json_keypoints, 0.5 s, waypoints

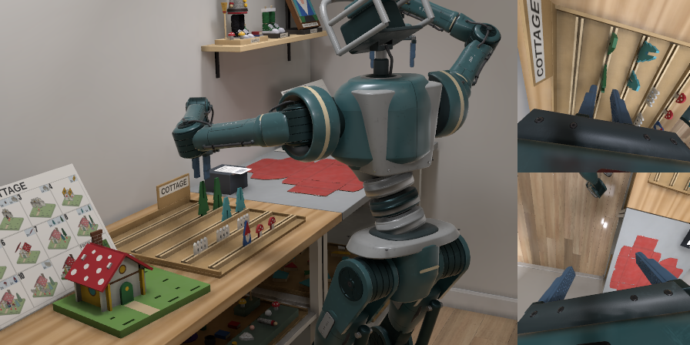R 361 -328 1257, 1 0 -100, 58 82 0, 110. L 564 252 953, 0 0 -100, -88 -48 0, 25. Base. Camera -1316 1148 1510, 83 -49 -26, -51 -86 -3
{"right": {"points": [360.7, -327.4, 1377.4, 323.8, -381.1, 1257.5, 398.7, -274.9, 1257.3]}, "left": {"points": [563.7, 252.3, 1072.5, 544.4, 241.3, 952.4, 584.2, 263.3, 952.6]}, "base": [0.0, 0.0, 0.000]}

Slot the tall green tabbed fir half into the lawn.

{"left": {"points": [564.8, 253.8, 1005.6, 545.3, 242.8, 885.5, 585.1, 264.8, 885.6]}, "base": [-0.2, 0.0, 0.000]}
